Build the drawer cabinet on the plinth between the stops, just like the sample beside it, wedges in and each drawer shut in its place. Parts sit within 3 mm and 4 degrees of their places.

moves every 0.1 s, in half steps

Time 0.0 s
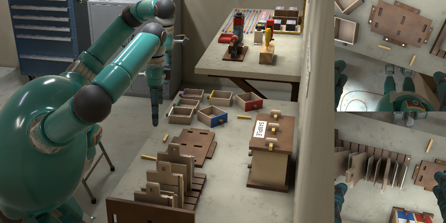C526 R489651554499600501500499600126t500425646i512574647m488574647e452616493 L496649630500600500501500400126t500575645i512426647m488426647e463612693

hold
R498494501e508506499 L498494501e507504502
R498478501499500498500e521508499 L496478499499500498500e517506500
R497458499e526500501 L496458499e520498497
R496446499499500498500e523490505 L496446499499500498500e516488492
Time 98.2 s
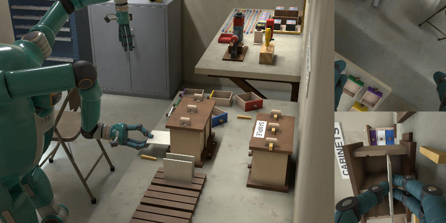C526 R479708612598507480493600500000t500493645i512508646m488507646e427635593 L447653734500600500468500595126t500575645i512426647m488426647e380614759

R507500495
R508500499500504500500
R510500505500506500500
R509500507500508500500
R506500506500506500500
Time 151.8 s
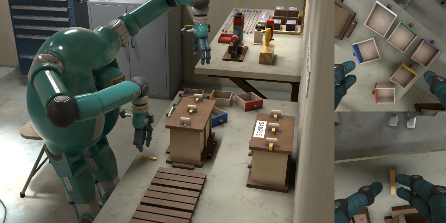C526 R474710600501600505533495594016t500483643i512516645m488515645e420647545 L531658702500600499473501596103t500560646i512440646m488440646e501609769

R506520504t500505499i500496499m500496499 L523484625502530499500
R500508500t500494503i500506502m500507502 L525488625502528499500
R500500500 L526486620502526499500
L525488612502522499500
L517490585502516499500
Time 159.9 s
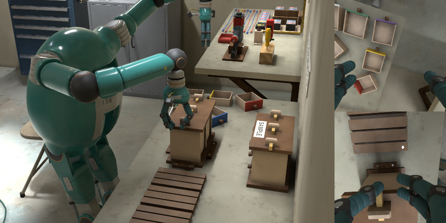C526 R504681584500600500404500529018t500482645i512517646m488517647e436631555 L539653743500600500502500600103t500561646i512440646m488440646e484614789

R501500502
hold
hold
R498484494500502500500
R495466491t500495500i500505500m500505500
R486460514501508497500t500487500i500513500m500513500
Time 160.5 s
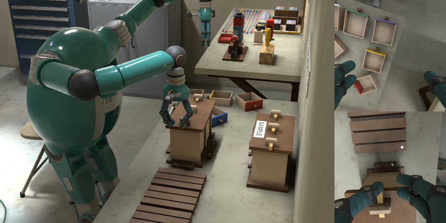C526 R504677584500600500404500529020t500481645i512518646m488518647e436629555 L539653743500600500502500600103t500561646i512440646m488440646e484614789

R476464547501516497500t500479500i500521500m500521500
R466468582503526497500t500475500i500525500m500525500
R460474608504536494500t500473500i500527500m500527500e506476511
R466490620506550492500t500480500i500520500m500520500e517478519
R477506627507562489500e534486530
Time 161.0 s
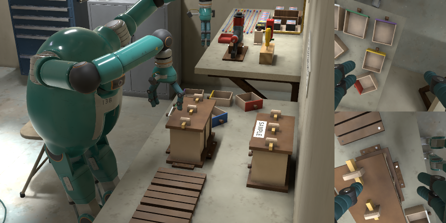C526 R496670607506600502417504556089t500446646i512552647m488552647e437623557 L539653743500600500502500600103t500561646i512440646m488440646e484614789

R490522627509570488500e548494540
R498530626511576488500e557496552
R504538624510576486500
R506544623508574487500i500501500
R507552623509568488500
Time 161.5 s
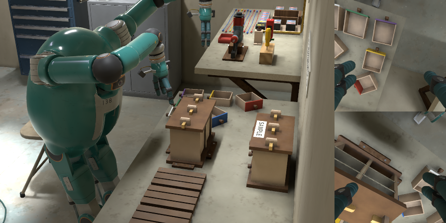C526 R495678641519598500471505596097t500442646i512556647m488556647e453623574 L539653743500600500502500600103t500561646i512440646m488440646e484614789

R512556617509562488500
R515562614507550491500
R517568608506540492500
R519572601504532494500
R517570589502524495500
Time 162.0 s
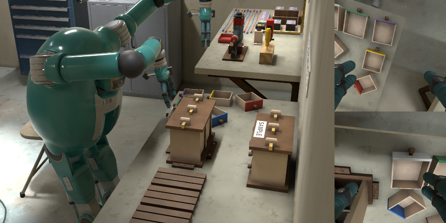C526 R499696672525597495516501599097t500442646i512557647m488556647e467631603 L539653743500600500502500600103t500561646i512440646m488440646e484614789

R513560559503514497500e513530566
R506548530504508499500
R503526509
hold
hold
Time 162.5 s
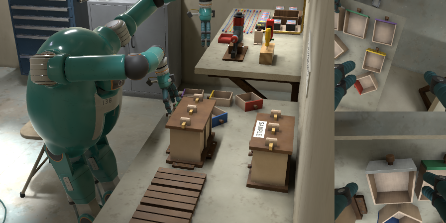C526 R501706681526596494523500597098t500442646i512557647m488556647e469637613 L539653743500600500502500600103t500561646i512440646m488440646e484614789

hold
R503508501499500498500
R504516501
R503524501
R501528502500498500500
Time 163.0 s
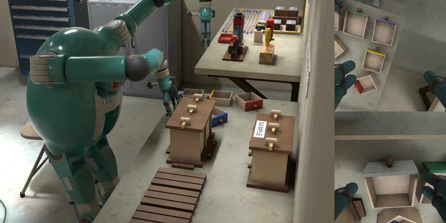C526 R502710681527596494523500597098t500442646i512557647m488556647e469638613 L539653743500600500502500600103t500561646i512440646m488440646e484614789

R500528500
R502524499t500505500i500496500m500497500
R500518500t500513500i500489500m500489500
R500510500i500489500
Ri500489500m500489500
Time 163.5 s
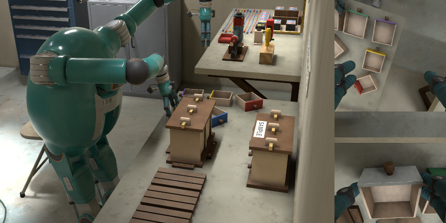C526 R502715681527596494522500597085t500448645i512550647m488550647e469642614 L539653743500600500502500600103t500561646i512440646m488440646e484614789

Ri500493500m500493500
Rt500520500i500484500m500484500
Rt500531496i500476498m500476498
hold
Rt500534495i500473497m500473497
R499498498t500533495
R495486493
R490470484
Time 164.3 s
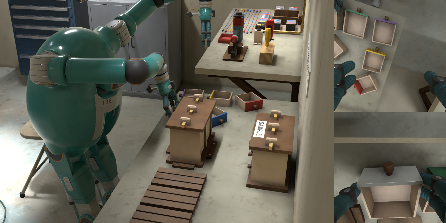C526 R501713680527596494522500597082t500450646i512549646m488549647e469641613 L539653743500600500502500600103t500561646i512440646m488440646e484614789

R477468464
R460474442500502500500
R448476421
R444476407500504500500e473474406
R449480399501506502500e463474403
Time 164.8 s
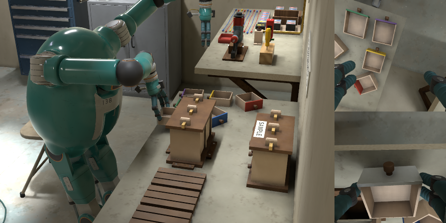C526 R491706663527596494524499597082t500450646i512549646m488549647e465635594 L539653743500600500502500600103t500561646i512440646m488440646e484614789

R456486395499506503500
R465488389499506503500
R471486389
R474478390499504503500
R473472395
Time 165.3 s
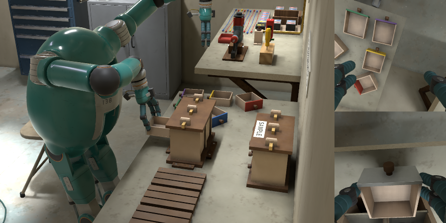C526 R480701631526596492528500596082t500450646i512549646m488549647e449630567 L539653743500600500502500600103t500561646i512440646m488440646e484614789

R476474413498502501500
R482480430
R498490454
R513502472
R512504487
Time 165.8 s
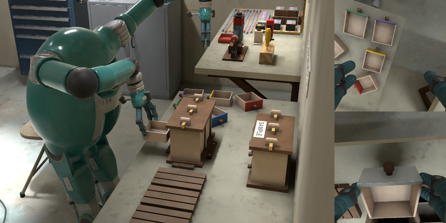C526 R479698616525596492529501596082t500450646i512549646m488549647e434627554 L539653743500600500502500600103t500561646i512440646m488440646e484614789

hold
hold
hold
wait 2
R508500499
R515500499499500498500
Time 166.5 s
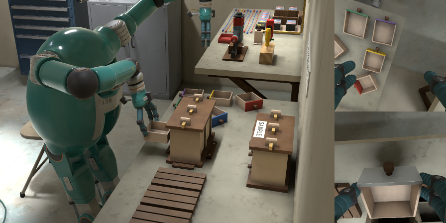C526 R480698616525596492529501596082t500450646i512549646m488549647e434627554 L539653743500600500502500600103t500561646i512440646m488440646e484614789

R515498499e506494504
R514498497e503492503
R517500494
R523500492
R531500491
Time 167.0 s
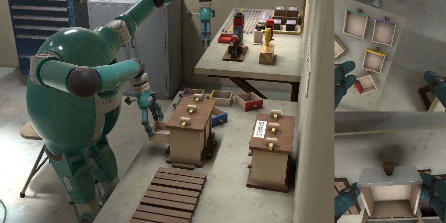C526 R485698615526596491529501596082t500450646i512549646m488549647e435627555 L539653743500600500502500600103t500561646i512440646m488440646e484614789

R541500490
R545500488
R542500487
R533500491
R521502495
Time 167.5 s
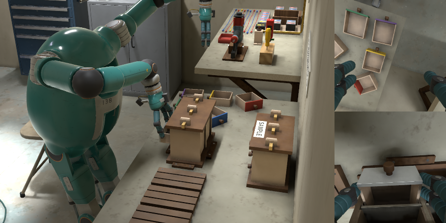C526 R495698612526596491529501596082t500450646i512549646m488549647e438628556 L539653743500600500502500600103t500561646i512440646m488440646e484614789

R511500496
R504500499
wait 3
Rt500525498i500480499m500480499
Rt500509500i500493500m500493500
Rt500499500i500501500m500501500
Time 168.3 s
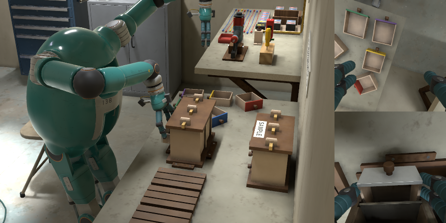C526 R497698611526596491529501596083t500449646i512549646m488550647e438629557 L539653743500600500502500600103t500561646i512440646m488440646e484614789

Rt500498500i500502500m500502500
Rt500498500i500503500m500503500
Rt500497500i500504500m500504500
Rt500493500i500506500m500507500
Rt500495500i500504500m500504500
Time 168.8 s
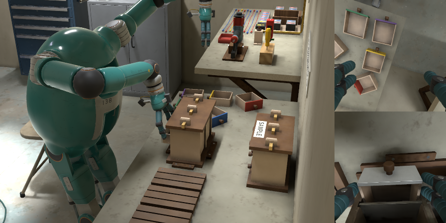C526 R497698611526596491529501596092t500445646i512554647m488554647e438629557 L539653743500600500502500600103t500561646i512440646m488440646e484614789

Rt500498500
hold
R496500501
R477506506
R457510509501500497500
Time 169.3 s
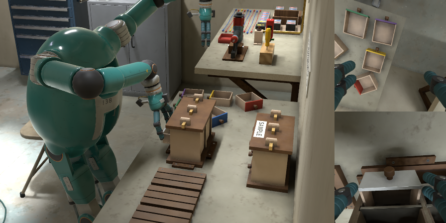C526 R493699612526596491529501596098t500442646i512556647m488557647e438629556 L539653743500600500502500600103t500561646i512440646m488440646e484614789

R446512502
R445512488499500498500
R449512465499500498500
R456512448499500498500e436494463
R476508451499500498500
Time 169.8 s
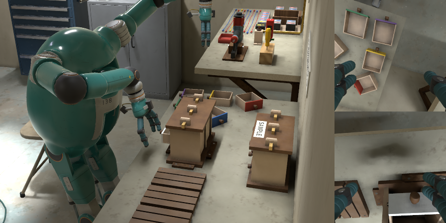C526 R480702604529595491529500596098t500442646i512556647m488557647e426629549 L539653743500600500502500600103t500561646i512440646m488440646e484614789

R501502466
R524502477
R539500484
R541500490
R535500490
